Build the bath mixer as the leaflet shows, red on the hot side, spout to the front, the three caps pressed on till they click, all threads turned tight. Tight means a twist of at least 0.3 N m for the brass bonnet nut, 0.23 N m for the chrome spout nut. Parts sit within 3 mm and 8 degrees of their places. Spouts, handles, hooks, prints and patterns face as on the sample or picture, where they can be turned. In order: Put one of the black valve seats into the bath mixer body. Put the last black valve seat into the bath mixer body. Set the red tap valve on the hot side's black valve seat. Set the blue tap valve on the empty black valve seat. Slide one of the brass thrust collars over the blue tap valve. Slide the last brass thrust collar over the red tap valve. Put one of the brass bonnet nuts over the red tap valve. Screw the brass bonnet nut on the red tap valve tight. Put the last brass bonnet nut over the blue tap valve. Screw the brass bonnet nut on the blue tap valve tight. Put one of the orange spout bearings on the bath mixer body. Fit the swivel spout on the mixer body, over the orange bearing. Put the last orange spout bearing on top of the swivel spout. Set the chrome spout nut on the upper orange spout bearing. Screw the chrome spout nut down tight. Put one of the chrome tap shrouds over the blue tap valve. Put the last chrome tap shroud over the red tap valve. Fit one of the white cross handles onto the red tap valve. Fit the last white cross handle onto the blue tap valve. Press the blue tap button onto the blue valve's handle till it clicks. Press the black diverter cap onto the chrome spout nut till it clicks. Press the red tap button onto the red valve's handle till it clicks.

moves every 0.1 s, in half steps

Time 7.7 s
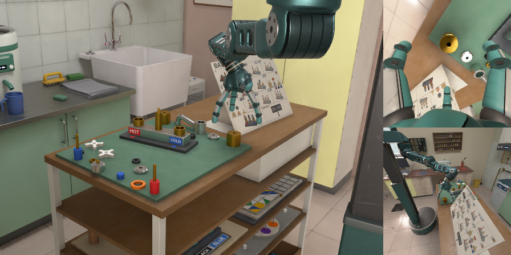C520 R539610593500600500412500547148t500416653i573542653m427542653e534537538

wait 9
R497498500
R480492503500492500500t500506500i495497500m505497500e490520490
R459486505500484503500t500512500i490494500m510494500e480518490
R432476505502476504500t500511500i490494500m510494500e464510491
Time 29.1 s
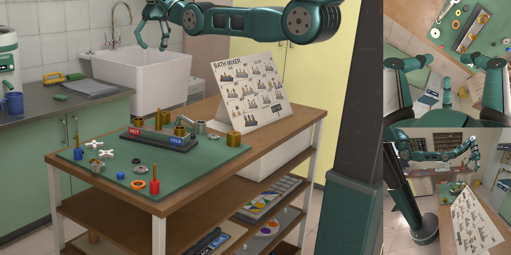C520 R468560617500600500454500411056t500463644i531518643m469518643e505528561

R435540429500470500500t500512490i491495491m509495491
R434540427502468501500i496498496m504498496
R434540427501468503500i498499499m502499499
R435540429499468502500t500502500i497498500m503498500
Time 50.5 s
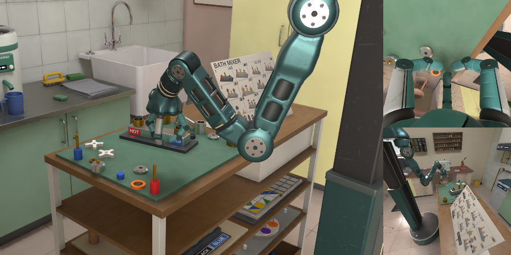C520 R482610524501600500574500433019t500482636i516509636m485509636e542598505

R480504392497476501500
R482504399497476501500
R486502423498482499500
R490502448498488499500
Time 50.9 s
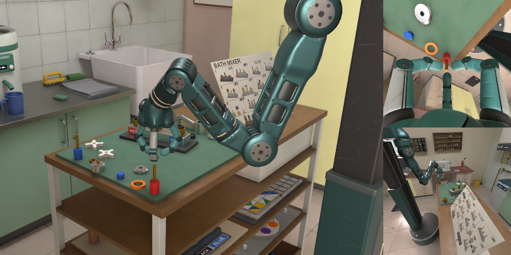C520 R478611503500600501584500445020t500482636i516509636m484509636e541598499

R496502475
R498500493
hold
hold
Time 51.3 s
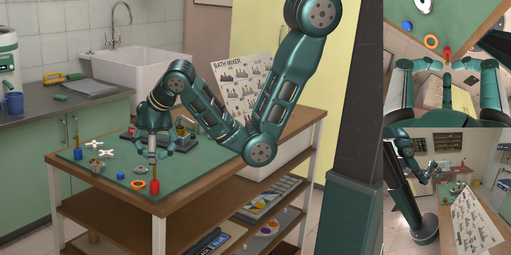C520 R478611500500600500585499447020t500482636i516509636m484509636e541598498

hold
R500514500
R499530502502500501500
R501542503
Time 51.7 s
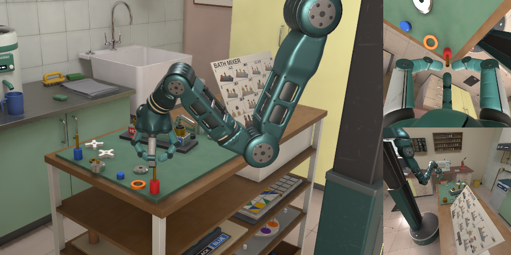C520 R477614500500600500585500447020t500482636i516509636m484509636e543598499

R502548501
R500546500499500502500
R500538500t500503500i498499500m502499500
R500528500t500502499i499499499m502499499
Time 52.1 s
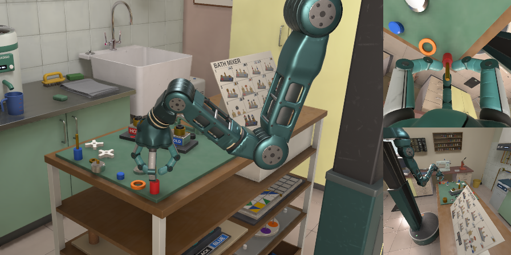C520 R478623500500600500585500447020t500482636i516509636m484509636e549600500

R500518500t500505497i494496496m506496496
Rt500499500i499500500m500500501
Rt500503499i496497498m504498498
Rt500500502i501500502m499501502
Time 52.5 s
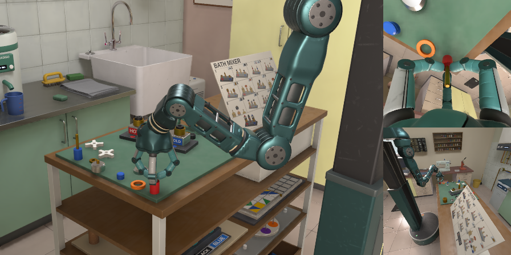C520 R478626500500600500585500447011t500486635i512507634m488507635e550600500

Rt500502499i498499499m503498498
Rt500500502i501500502m500500502
Rt500504501i498499502m503498502
R500502500i498499502
Rt500505500i496498500m504498500
Rt500499500i496497500m500500499
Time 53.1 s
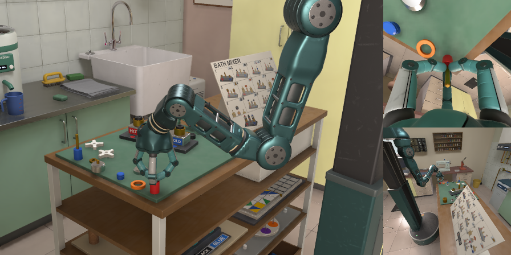C520 R478626500499600500585501447006t500489636i511506637m490506637e550600500

R500500500t500503497i495497496m506497495
Rt500508494i490494491m511494491
hold
hold
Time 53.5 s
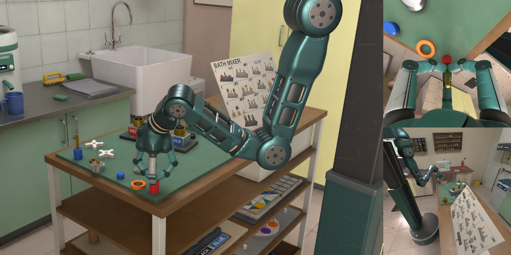C520 R478626500500600500585500447004t500490635i509505636m491505636e550600500

hold
R500498500
hold
R499494502
R498482512500502500500
R494470530500504500500
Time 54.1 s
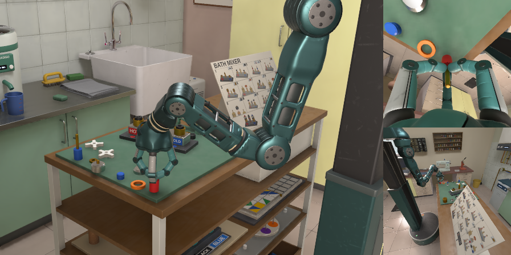C520 R477624501500600500585500447004t500490635i509505636m491505636e549600500

R486464559500508500500
R482462585500510500500i490494492m510494492
R478466600500512500500t500508494i489493490m512493491
R476468606500514500500t500509493i487493489m513492489
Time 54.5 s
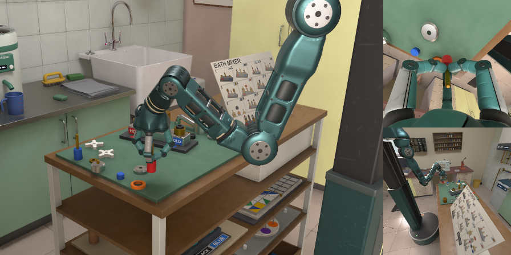C520 R474617517500600500581500441004t500490635i509505636m491505636e542598504

R476472608501514498500t500510493i487492488m514491489
R476474608503514499500m514491489
R478476609502514501500m514491489
R478476609502514501500
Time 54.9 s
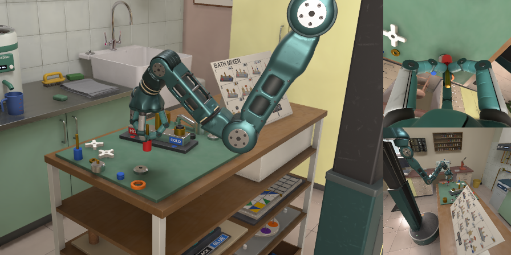C520 R469611540500600500574500433003t500490635i509505636m492505636e532594513

R476478608500514500500
R476478608500514500500
R476480606501514503500
R476480608502514501500
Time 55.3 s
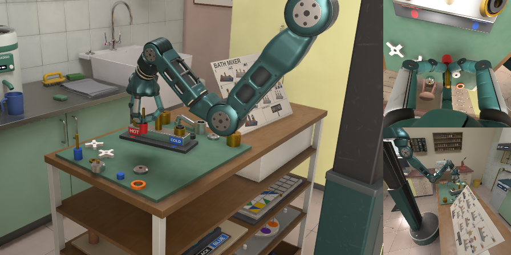C520 R464607563500600499567499426003t500490636i509505636m492505636e524587525

R478480609502514501500
R478478609502514501500
R477482604502514501500
R478484596502514501500
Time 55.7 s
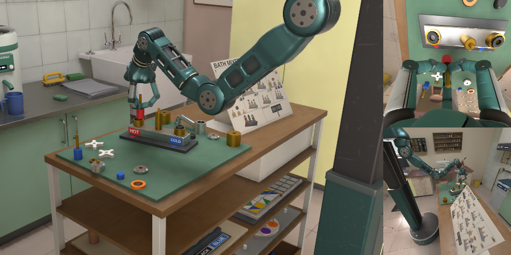C520 R459603585501600499559499419003t500490635i509505636m492505636e517576538

R484486573502510501500
R489490549501506503500
R495496521
R498498506502502501500
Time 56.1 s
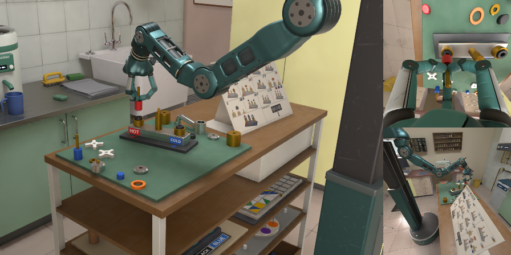C520 R456601597500600499555500416003t500490635i509505636m492505636e514569544

hold
hold
hold
Rm513491489
hold
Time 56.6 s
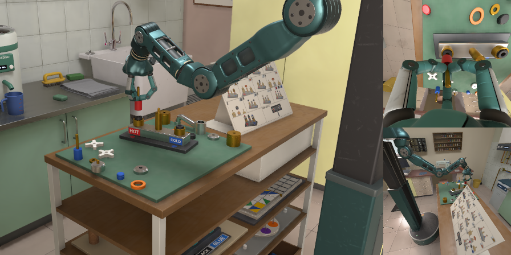C520 R456601597500600500555500416003t500490635i509505636m492505636e514569544

hold
R501516498m513491489
R501532496m513491489
R501536496m513491489
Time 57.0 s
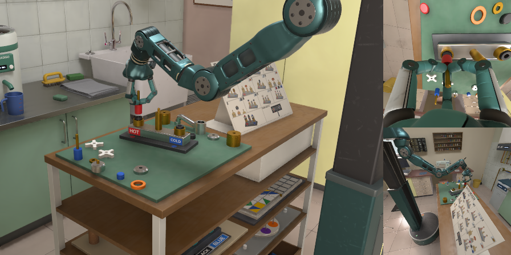C520 R456605596500600500554500416003t500490635i509505636m492505636e514570543

R501530498m513491489
R499524502m513491489
R499522502m513491489
R501522503m513491489
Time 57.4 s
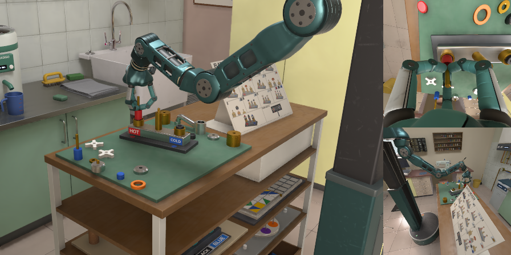C520 R456610597500600500555500416003t500490635i509505636m492505636e515571543

R502524501m513491489
R500526500m513491489
R499534502498500499500m513491489
R499528502m513491489
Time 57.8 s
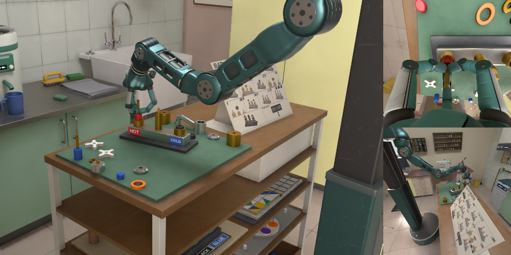C520 R456613597499600500555501416004t500490635i509505635m492505636e516572542

R502528501m513491489
R503528499m513491489
hold
R502528501
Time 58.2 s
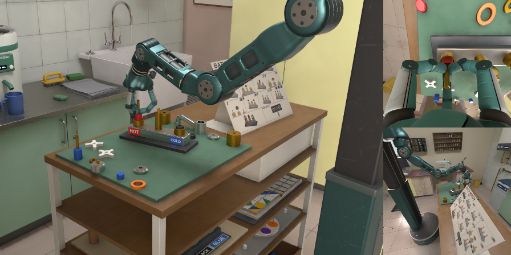C520 R456613597499600501555502416004t500490635i510506634m491505635e516572542

hold
R503526499t500507495i489494493m511494492
R503516499t500503499i496498498m504498498
R502506501t500499500i500500501m500500501
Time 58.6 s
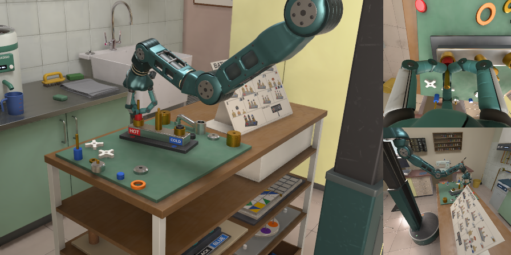C520 R456613597499600501555501416004t500490634i510506634m491505635e516572542

R502500501i501501500m499501500
R503494499t500498500i502501500m498501500
R503482499t500497500i502501500m498501500
R500466500t500494500i505503500m495503500
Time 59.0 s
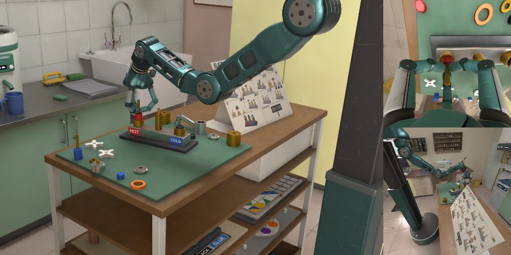C520 R456611597500600500555500416010t500487635i512507635m489506635e516572542

R500444500t500495501i504502501m495503501
R499432497500498500500t500496501
R487446487500494500500t500498501
R474472470500490500500t500499501i501501501
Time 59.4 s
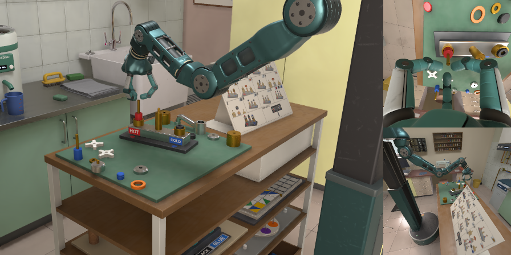C520 R455600595499600500557500418019t500482636i515509636m485509636e513569544

R457494447500484500500
R442504429500478500500
R433514418500476500500
R430518415500474500500
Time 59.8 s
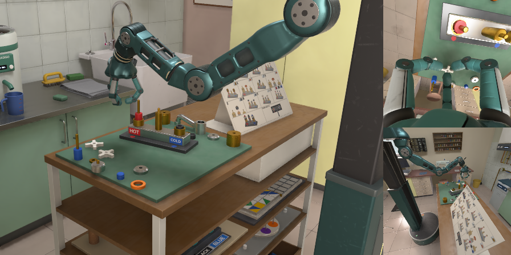C520 R443601580500600500569500427020t500482636i516509636m485509636e509568538

R430520415500474500500
R431520417500474500500
R433524418500474500500
R432524420499474502500
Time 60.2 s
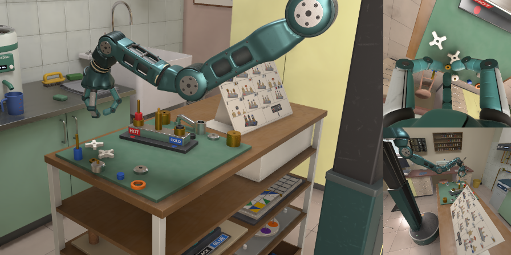C520 R428605563500600500582500442020t500482636i516509636m485509636e502566529

R436524423499476502500
R442524427500478500500
R456522445500484500500
R472516465499490502500
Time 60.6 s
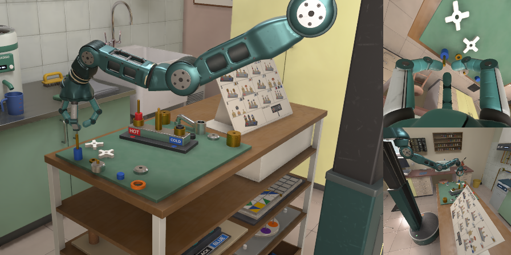C520 R417610549501600500589500454020t500482636i516509636m485509636e496560523

R488510485
R495502496499498502500
hold
hold
hold
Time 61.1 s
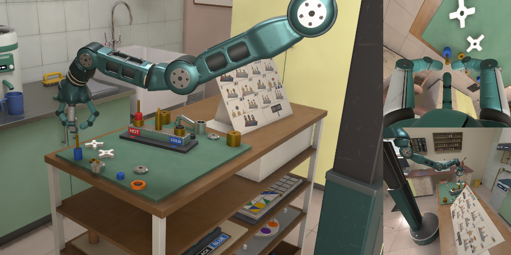C520 R416611548500600500590500455020t500482636i516509636m485509636e495560522

R500516500
R500530500
R500544500
R499548502
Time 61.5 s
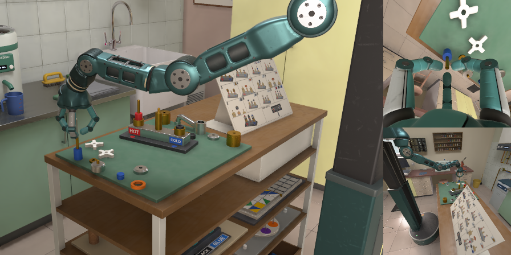C520 R416616548500600500589500455020t500482636i516509636m485509636e496560522

R500546500
R500538500t500503500i498499500m502499500
R500528500500500500500t500502499i498499499m502499499
R500518500t500505497i493496496m506496496
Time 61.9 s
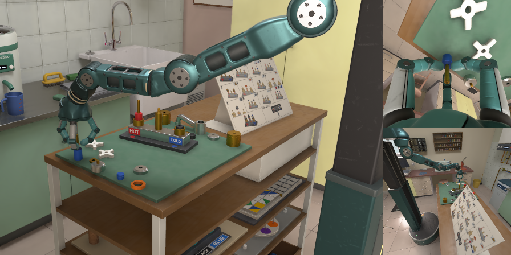C520 R416625548500600500589500455017t500484636i515508636m486508636e495559522

Rt500501500i499500500m501500500
R500504500t500504498i495497497m505497497
Rt500499502i501501503m499501503
Rt500502499i497498499m503498499
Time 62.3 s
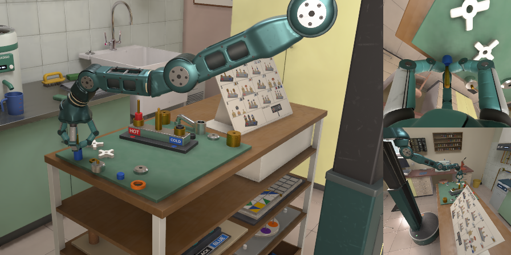C520 R416626548500600500589500455009t500487635i511506634m489506634e495558522

Rt500500502i500500502m500500502
Rt500504501i497498501m503498501
hold
Rt500505501i499499501m501499501
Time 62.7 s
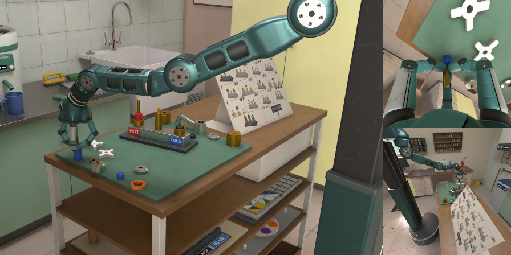C520 R416626548500600500589500455006t500489637i510506637m490505636e495558522

Rt500503497i495497496m504497496
Rt500507494i490494491m510494491
Rt500510491i485492487m514492487
Rt500509492
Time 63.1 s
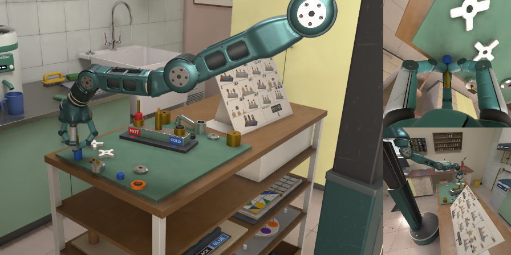C520 R416626548500600500589500455004t500490636i509505635m491505635e495558522

R500498500t500509493m513492489
hold
R502496501
R509484505500504500500
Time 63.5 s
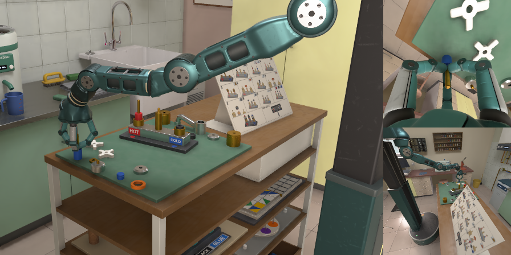C520 R416626548500600500589500455004t500490635i509505635m491505635e495559522

R522470510500508500500
R548460521500514500500
R573460527500520500500
R589464535501526498500
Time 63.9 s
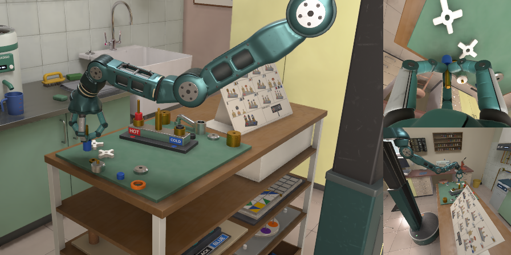C520 R425619552499600500585501447004t500490635i509505635m491505635e503570522

R596466539501528498500
R598470540499528497500
R598472540499530497500
R598474542501530498500
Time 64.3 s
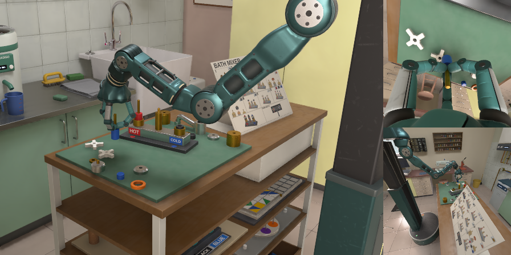C520 R445612560500600500572500431004t500490635i509505635m491505635e514580524

R598476542501530498500
R600478541499530497500
R600478541499530497500
R600478543501530498500
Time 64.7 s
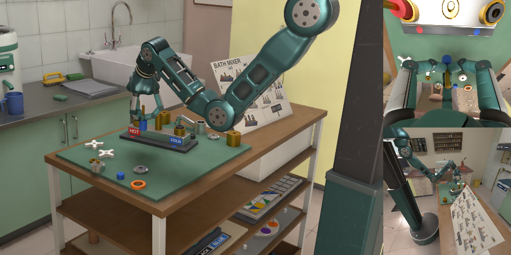C520 R466607568500600500556500417004t500490635i509505635m491505635e524586526

R598478542501530498500
R595480539501528498500
R589482537501526498500
R570486530501520498500
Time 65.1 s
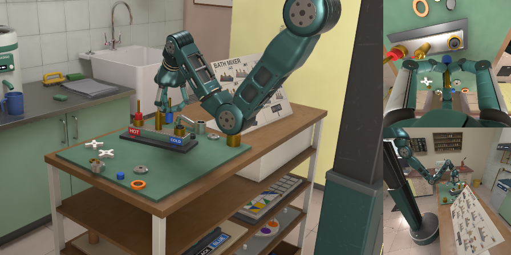C520 R486603576499600500538500407004t500490635i509505635m491505635e532589529

R546490520499514497500
R522494510
R507498504500502500500
hold
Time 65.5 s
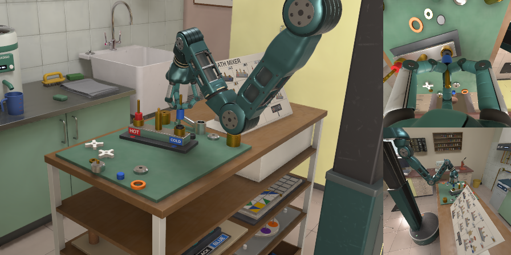C520 R492602579500600500532500405004t500490635i509505635m491505635e534590531

Ri486493488m514493489
Ri486493488m514493489
Ri486493488m514493489
Ri486493488m514493489
Ri486493488m514493489
Ri486493488m514493489
R501514498i486493488m514493489
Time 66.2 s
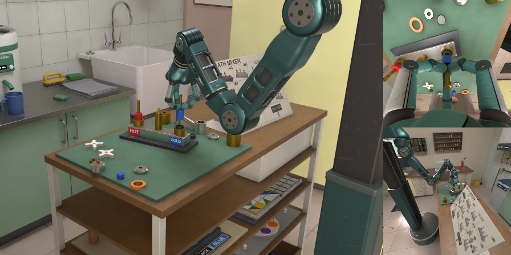C520 R492602579500600500532500405004t500490635i509505635m491505635e534590531

R501528498500502500500i486494488m514493489
R501534498i486494488m514493489
R500528500i486494488m514493489
R500524500i486494488m514493489
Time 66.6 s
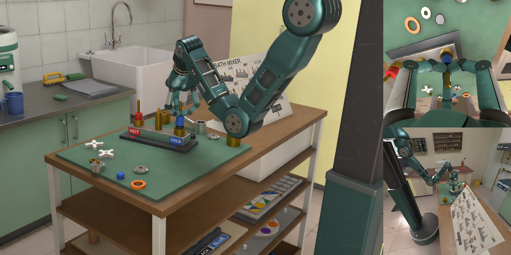C520 R492608579500600500531500405004t500490635i509505635m491505635e536592528

R499522502i486494488m514493489
R502524501i486494488m514493489
R502524501i486494488m514493489
R502524501i486494489m514493489
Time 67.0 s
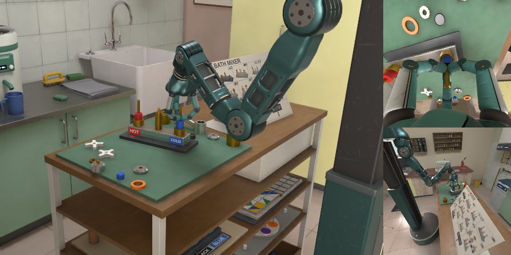C520 R492612579500600500531500405004t500490635i509505635m491505635e538593527

R500524500i486494489m514493489
R500524500i486494489m514494489
R501528498i486494489m514494490
R501528498499500497500i486494490m514494491
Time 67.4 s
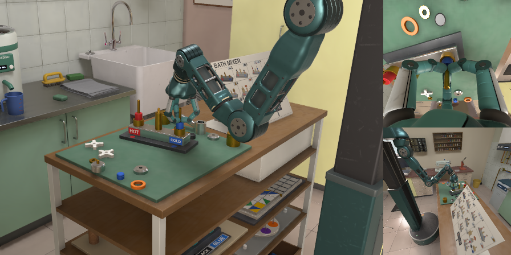C520 R492613579499600501531501405004t500490634i509505634m491505634e539593526

hold
hold
R502516501t500505497i492495495m508496495
R503506499t500501500i499499500m501499500
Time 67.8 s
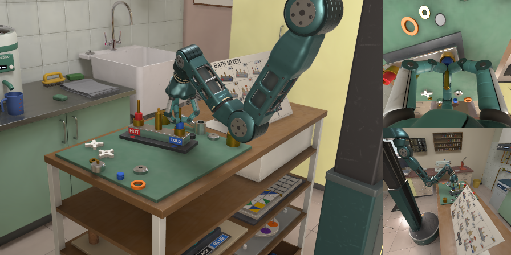C520 R492613579499600501531501405004t500490634i509505634m491505634e539593526

R500502500t500499500i501500500m499500500
R500494500t500498500i501501500m499501500
R501482498t500497500i502501500m498501500
R501466498t500497500i502501500m498501500
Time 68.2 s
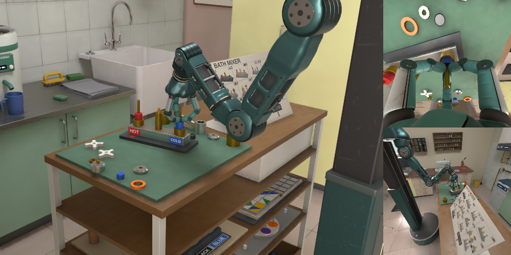C520 R492612579500600500531500405008t500487634i511506634m490506635e538593527

R500444500t500497500i503502500m497502500
R501432503t500497500m497502500
R502442511t500497501i503502501m497502501
R505464523t500497502i503502502m497502502
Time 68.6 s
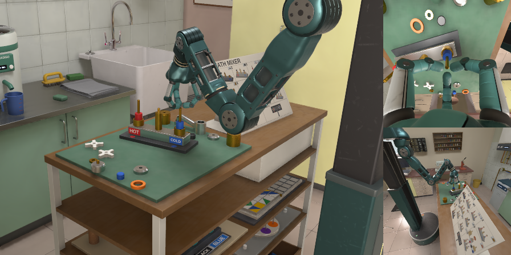C520 R492600580500600500531500405015t500484635i514508635m486508635e533589532

R511490548t500492502i508505502m492504502
R516516571t500491501i508505501m492505501
R518540578
R515560573
